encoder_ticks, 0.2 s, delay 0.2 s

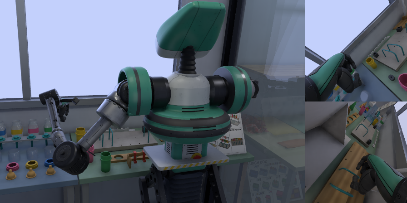R joints 78 53 -81 65 110 -78 -84, 531 -332 110, 0 -17 -99, 0 99 -17, 9, tips 18 29 106, 17 65 108, 6 43 74, -10 41 66, -21 39 60. L joints -18 40 41 120 75 -66 -26, 415 421 195, 29 -10 -95, -90 31 -31, 6, tips 18 -32 106, 18 -63 108, 7 -43 74, -10 -40 66, -21 -39 60. Torso joints 290. Base. Camera -945 484 724, 89 -33 -31, -32 -94 6
2933,2654,1127,2787,3305,1162,1095,9,18,29,106,17,65,108,6,43,74,-10,41,66,-21,39,60,1843,2509,2517,3408,2904,1293,1753,6,18,-32,106,18,-63,108,7,-43,74,-10,-40,66,-21,-39,60,290,0,0,2048

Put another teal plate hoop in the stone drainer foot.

2928,2650,1126,2781,3301,1168,1092,9,17,29,106,17,65,108,6,43,74,-10,41,66,-21,39,60,1843,2509,2517,3408,2904,1293,1753,6,18,-31,106,18,-62,108,7,-44,74,-10,-40,66,-21,-39,60,290,0,0,2048
